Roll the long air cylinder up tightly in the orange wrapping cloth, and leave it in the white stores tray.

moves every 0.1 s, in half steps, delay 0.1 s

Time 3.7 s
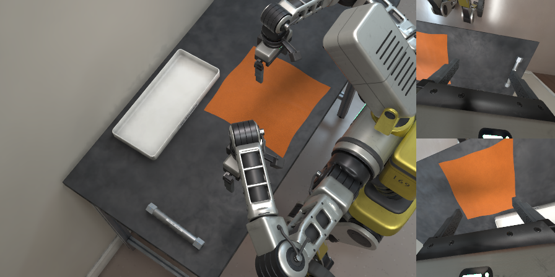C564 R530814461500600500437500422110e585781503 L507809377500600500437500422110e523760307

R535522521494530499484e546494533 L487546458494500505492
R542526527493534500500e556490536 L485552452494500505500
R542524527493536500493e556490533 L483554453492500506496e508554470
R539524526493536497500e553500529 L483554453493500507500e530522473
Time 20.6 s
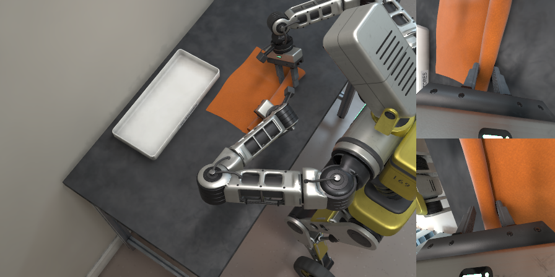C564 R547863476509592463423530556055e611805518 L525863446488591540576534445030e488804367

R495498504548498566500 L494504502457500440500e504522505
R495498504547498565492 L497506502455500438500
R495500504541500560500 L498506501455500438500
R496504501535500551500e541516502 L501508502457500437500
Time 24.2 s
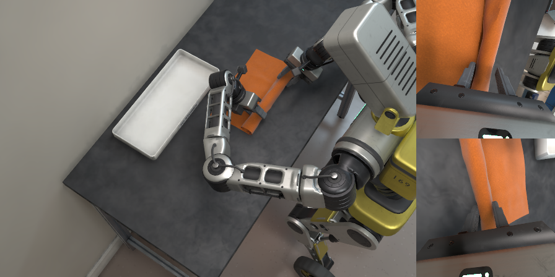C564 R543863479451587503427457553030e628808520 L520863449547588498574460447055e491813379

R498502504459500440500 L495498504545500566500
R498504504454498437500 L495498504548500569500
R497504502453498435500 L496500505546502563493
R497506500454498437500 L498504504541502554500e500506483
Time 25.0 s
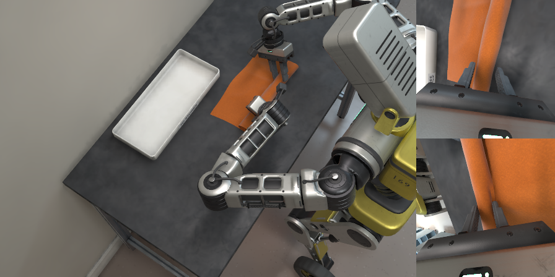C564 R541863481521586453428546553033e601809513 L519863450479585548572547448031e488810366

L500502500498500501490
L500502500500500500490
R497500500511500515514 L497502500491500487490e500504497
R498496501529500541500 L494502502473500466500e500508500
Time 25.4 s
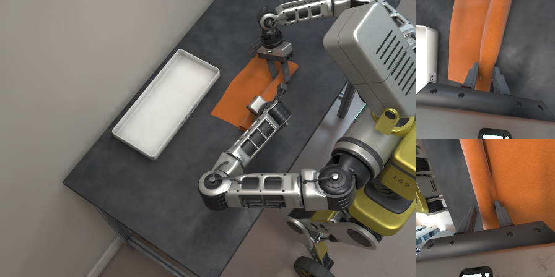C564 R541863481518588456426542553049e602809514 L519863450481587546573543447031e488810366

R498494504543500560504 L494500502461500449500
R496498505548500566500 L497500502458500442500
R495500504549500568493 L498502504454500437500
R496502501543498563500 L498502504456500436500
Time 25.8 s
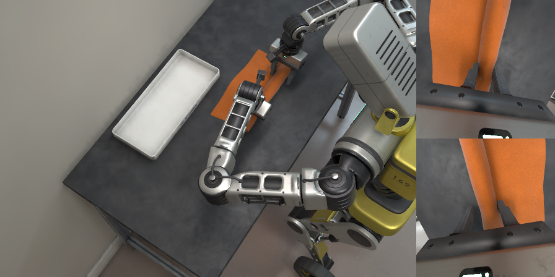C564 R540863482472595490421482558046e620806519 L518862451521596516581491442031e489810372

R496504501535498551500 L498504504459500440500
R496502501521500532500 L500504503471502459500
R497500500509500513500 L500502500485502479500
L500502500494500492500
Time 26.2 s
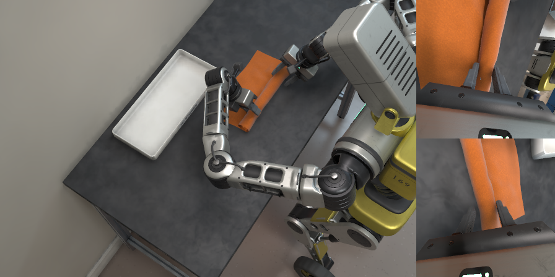C564 R540863482448585505428454552046e627809520 L517863451550586496572455447031e492813381

hold
hold
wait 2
R498500501500500500460 L500502500500500500514
R498500501500500500460 L500502500500500500510
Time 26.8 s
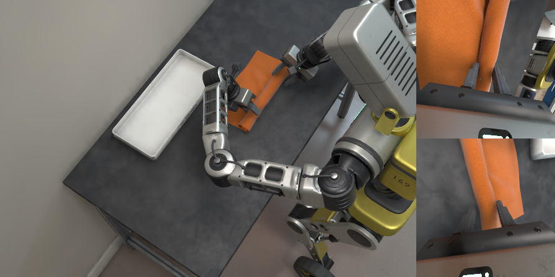C564 R540863482448585506428453552046e627809520 L517863451552585494571453448031e492813382

R500502500500500500490
R500502500500500500490
R498502501492500489490 L499498498509500513514
R496502505477500468500e472494498 L497496500527500540500
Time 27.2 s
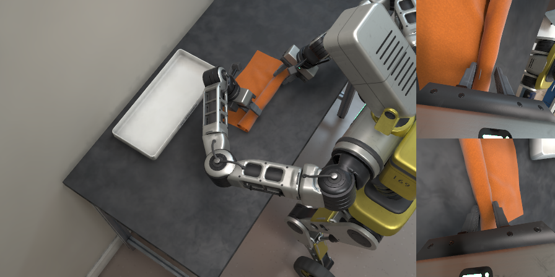C564 R540863482449586505428454552031e626808520 L517863451551586495572454448041e492813381

R496502505466500450500 L494494502541500560512
R495502504459500440500 L495498504547500565500
R497504502454500437500 L495500504548500566493
R497506502455500438500 L498502504545502562500e494490467
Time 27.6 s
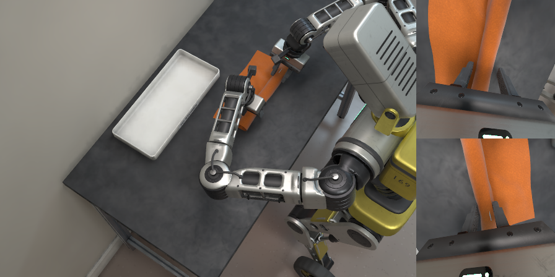C564 R538862483483597481419498559031e613807518 L516862451509597524581507442045e488808369

R498506501457500440500 L498504504538502552500
R499506498466498453500 L498502504526500533500
R499506498481498474514 L498500501513500515460
R502504499492500489510 L498500501504500505460
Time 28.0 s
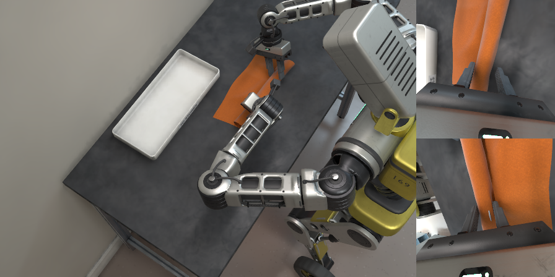C564 R537862483517588455426542553031e600809513 L516863452480586546573545448046e488809366

L500504500498500501490
L500504500497500500490
R499500498501500502514 L500502500499500498490
R498500501512500516500 L498504501489500485500e503510500
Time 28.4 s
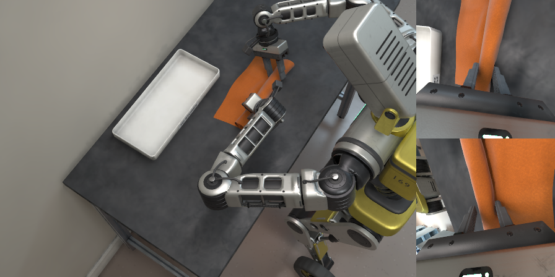C564 R538863483522585452429547552041e598810511 L516863452478585548571547448031e488809366

R498502504531500539500 L496504501475500466500
R496496505541500557500 L494502502463500453500e500496517
R496496505548500566497 L495502504456500443500
R496500505550500570490 L495502504453500435500
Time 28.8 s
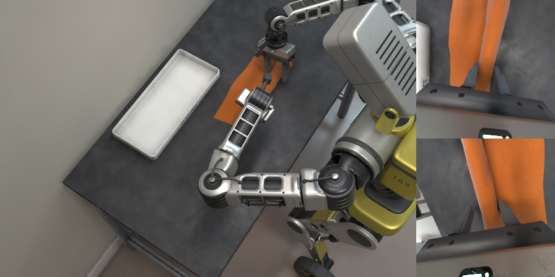C564 R537862483497596471420516558055e609807517 L515862453497594533579522443031e488810368

R496502501544500564500 L498504504454502432500
R496504498535498551500 L500504503457502437500
R497502500522498531500 L501504502471502457500
R498500501508500511460 L503504500486500478515
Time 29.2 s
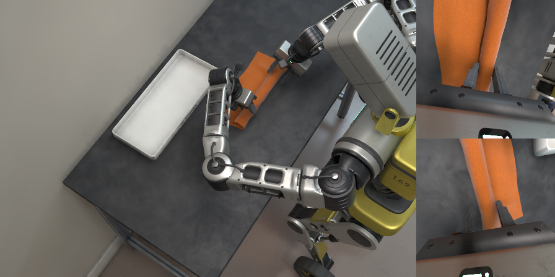C564 R536863484453588502426459554045e624808520 L514862454543590501576464446030e491812381

R498500501502500503460 L503502500494500492511
R500502500500500500490
R500502500499500498490
R500502500498500497490 L498500501502500503514
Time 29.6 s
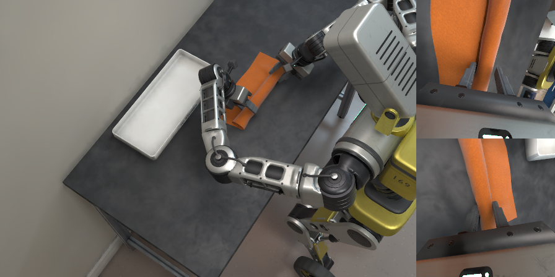C564 R536863484448585506429453552030e625809520 L514863454552585494572453448041e493813385

R498502504488500479500e482498498 L497498500518500524500
R496502505472500458500 L494498499534500550500
R495500504461500447500 L494496502545500562497
R497500502455500438500 L495498504550500570500
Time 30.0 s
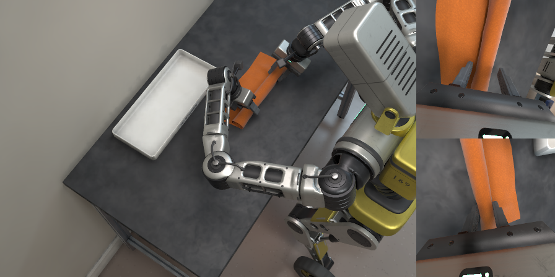C564 R536863485467594493421477557030e617807519 L513862454529595511580482443055e489809374

R496502501453500435500 L496500505549500568491e489476454
R496502501457500440500 L498502504541502557500
R496502501462500448500 L500504503530502542500
R497502500475500466500 L500502503519500523500
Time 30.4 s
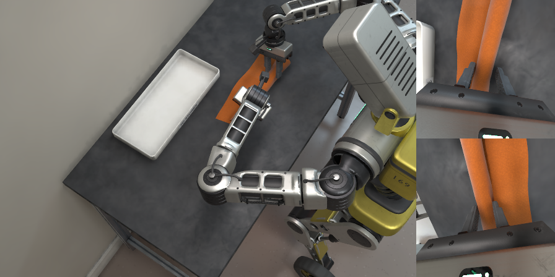C564 R535863485507593463422528556030e603808514 L513862454488591540576535445045e488806368

R500502500488500484514 L498500501506500508460
R501500502496500495511 L500500500501500502460
L500502500500500500490
L499502498500500500490
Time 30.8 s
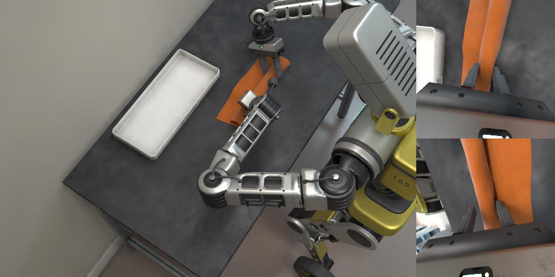C564 R534863485522585452428547551041e594809510 L513863455478585548572547449031e488808366

R498500501505500506514 L497502500495500496490
R498498504522500526500 L496502501482500478500e501504504
R498496504536500546500 L497500502471500459500
R498498504542500558497 L497502502462500448500
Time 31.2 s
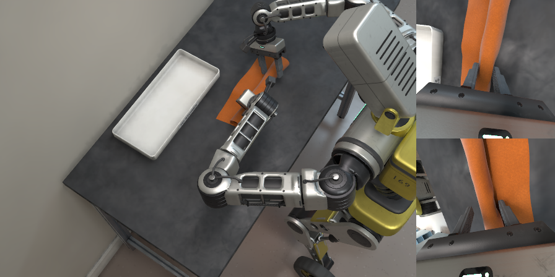C564 R534862486510592462423531556055e603807514 L512862455488591540576534445031e488808368

R495500504546500568500 L495502504458500442500
R495500504546500568493 L495504504454500437500
R497502500539500558500 L497504502455500438500
R496504498532498544500 L500504503460502445500
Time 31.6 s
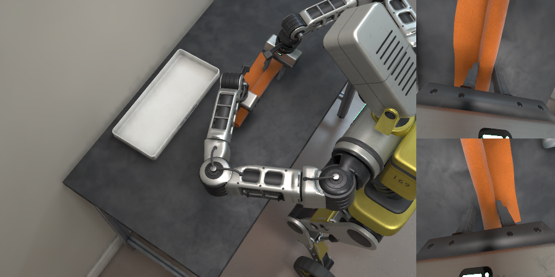C564 R533862487463593495423472557045e621807519 L511862456531595510580480443031e491809380

R497502500519498526500 L501504502474500464500
R500500500507500510460 L500504500488500484515
R500500500501500502460 L502502499495500494510
R500504500499500498490 L500502500
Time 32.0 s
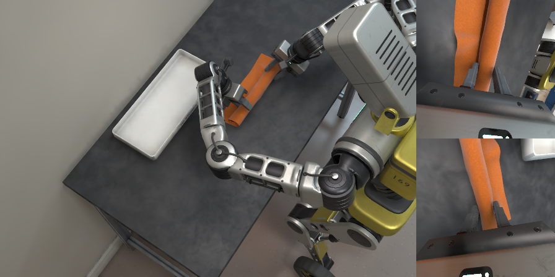C564 R533862486448585506429452551031e624809519 L511862456552585495572454448045e494811387

R500504500499500498490
R500504503496500495490 L500500500503500508514
R498504504485500476500e479500498 L498498501518500529500
R498502504472502458500 L494496502534500550500
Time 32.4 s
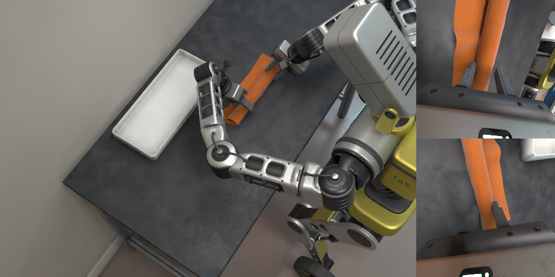C564 R533862487451587503427456553031e622809519 L511862456548588497574458447055e492810384

R495502504464500447500 L494496502542500558500
R495504504457500440500 L495498504548500566500
R497504502454500437500 L497500502548500566490e488476449
R497504500457500440500 L498502504539502553500
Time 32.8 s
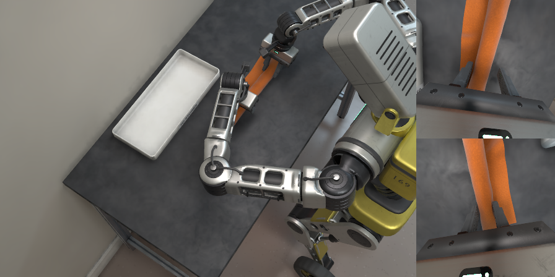C564 R532862488488597477419504559031e606807516 L510862456503596529580515442055e488805370

R497506500461498447500 L500504503530502542500
R497504500473500463500 L500504503520500525500
R500504497485500479500 L500500503510500510500
R502502499493500490500 L500500500
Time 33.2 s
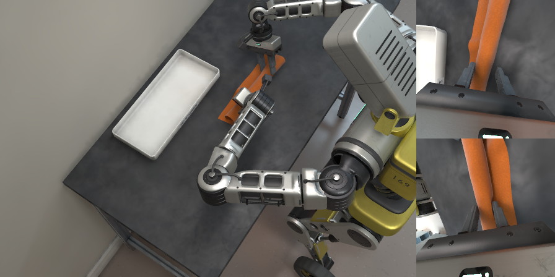C564 R531862488519587454427544553030e592809508 L509863457479586547572546448045e488806367

R502502499
hold
hold
L498500501
hold
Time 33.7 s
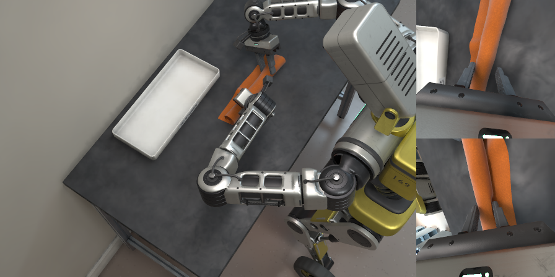C564 R531862488521585452428547552030e591809508 L509863457479585548572547448045e488806367

hold
hold
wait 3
R502504499500498500514 L500500500500500500460
R502504499500498500510 L500500500500500500460
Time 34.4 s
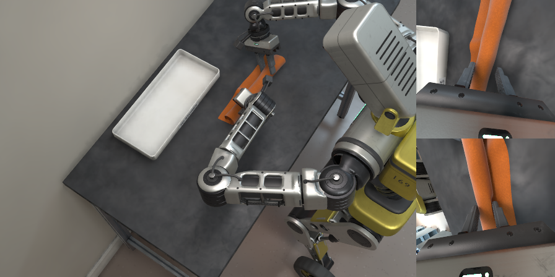C564 R531862488521585452428546552030e591809508 L509863457479585548572547448044e488806367

L500502500498500501490
R500500497499500498500 L500504500498500501490
R499498498505500506514 L500502500494500492490
R497496502520500528500 L497502500482500476500e502506506
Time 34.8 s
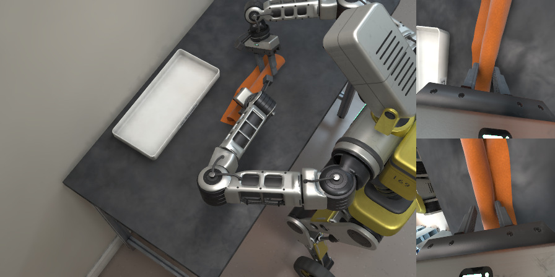C564 R531863487520586454427545552051e592809508 L509862457480586546572545448031e488806368

R496496505533500545500 L498502501473500463500
R498496504539500553500 L498502501466500453500
R497498502545500562500 L497502502460500445500
R497500502545500566491 L497502502457500440500
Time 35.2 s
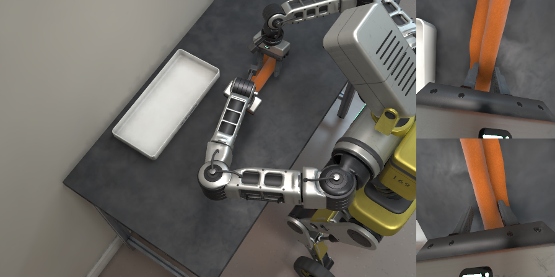C564 R530862489482597483419496559054e610806517 L508862458511597523581505442031e489806374

R497502500538498556500 L500504503458502442500
R496504498533498545500 L500506503460502445500
R496502498521500529500 L498506501471500459500
R498500501508500514460 L502504499484500477514
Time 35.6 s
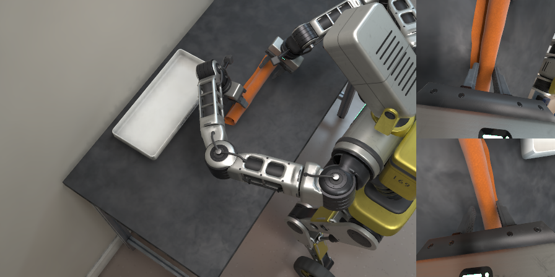C564 R530863488450586505428455552045e621809519 L507862459549587497574457447031e494809389

R498500501502500503460 L502504499494502492510
R502504499499500498490 L500502500499500498510
R500504503489500485490e486512495 L497500500510500517500
R498504504478500466490 L496498501527500540500
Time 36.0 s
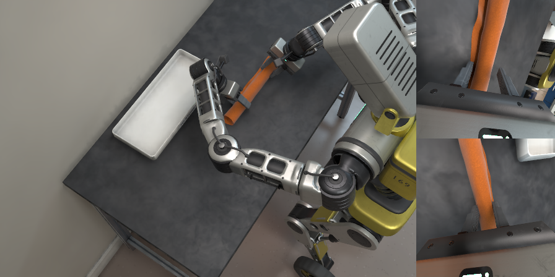C564 R530862489449586505428454553031e622809519 L508862458551586496572455448055e495810391

R497502502471500457500 L494494502536500550500
R497502502465500449500 L495496504542500558500
R497502502459500443500 L495500504546500563500
R497502502459498443500 L500500503542500558491e488472452
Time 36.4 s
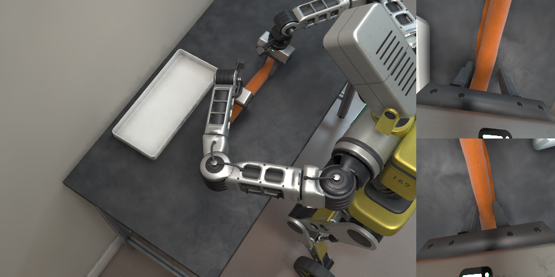C564 R529862490481597482419495559031e612808517 L506862459512597523581504442055e489805377

R497502502462498448500 L500502503534500547500
R497502502467500455500 L498504501527502537500
R496500501477500468500 L498504501518502524500
R497500500487500482514 L498500501508500511460
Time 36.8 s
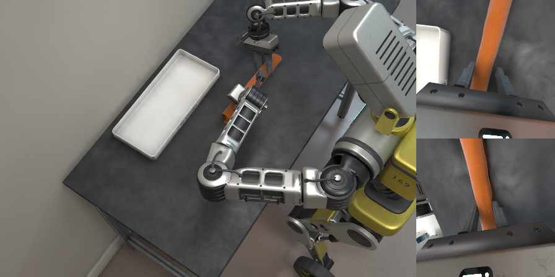C564 R528863490518587454427543553031e589809507 L506863459480586547572545448046e488803369

R500502500494500492510 L501500502502500503460
R501502502 L500502500500500500490
L500502500499500498490
R500500503503500500514 L500502500499500498490
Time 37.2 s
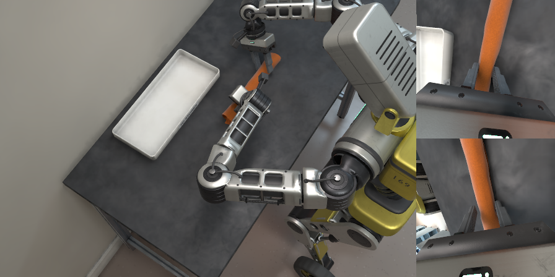C564 R528863490521585452428547552041e587809505 L506862459478585548571547448031e488804369

R498500501511500512500 L498502501492500489500e502504506
R497498502523500532500 L497502502481500474500e503510510
R498494504529500543500 L497502502475500466500
R498494504534500547500 L497500500471500459500
